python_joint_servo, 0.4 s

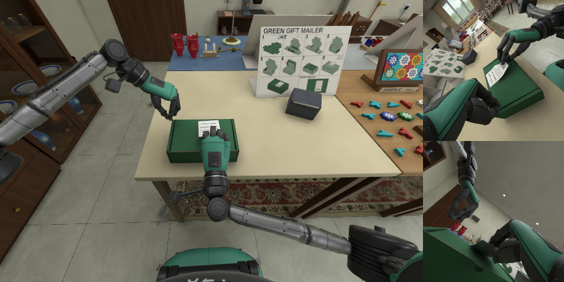R joints 26 29 -71 116 107 75 -91, 467 -15 904, 89 -2 -45, 45 -1 89, 0, tips 15 43 124, 21 53 125, 3 54 125, -12 48 120, -28 50 109. L joints 73 37 -58 79 96 -80 -54, 552 115 919, 0 1 -100, -3 100 1, 0, tips 14 -39 124, 21 -49 125, 5 -49 125, -13 -51 122, -27 -53 109. Torso joints 236. Base. Head -3 43. Camera 139 -4 1282, 63 -4 -77, -5 -100 1
right.servo_j([0.451, 0.504, -1.246, 2.033, 1.859, 1.304, -1.596])
right.gripper.move(0.000)
right.move_thumb(0.015, 0.043, 0.124)
right.move_index(0.021, 0.053, 0.125)
right.move_middle(0.003, 0.054, 0.125)
right.move_ring(-0.012, 0.048, 0.120)
right.move_little(-0.028, 0.050, 0.109)
left.servo_j([1.267, 0.643, -1.011, 1.375, 1.678, -1.389, -0.942])
left.gripper.move(0.000)
left.move_thumb(0.014, -0.039, 0.124)
left.move_index(0.021, -0.049, 0.125)
left.move_middle(0.005, -0.049, 0.125)
left.move_ring(-0.013, -0.051, 0.122)
left.move_little(-0.027, -0.053, 0.109)
torso.move(0.236)
base.move(0.000, 0.000, 0.000)
head.move(-0.052, 0.752)

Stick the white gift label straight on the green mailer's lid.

right.servo_j([0.434, 0.428, -1.251, 1.997, 1.823, 1.375, -1.638])
right.move_thumb(0.016, 0.058, 0.118)
right.move_index(0.020, 0.042, 0.121)
right.move_middle(0.004, 0.051, 0.124)
right.move_ring(-0.012, 0.047, 0.120)
left.servo_j([1.268, 0.642, -1.012, 1.375, 1.678, -1.389, -0.941])
left.move_thumb(0.014, -0.042, 0.123)
left.move_index(0.022, -0.050, 0.125)
left.move_ring(-0.013, -0.052, 0.122)
head.move(-0.049, 0.753)
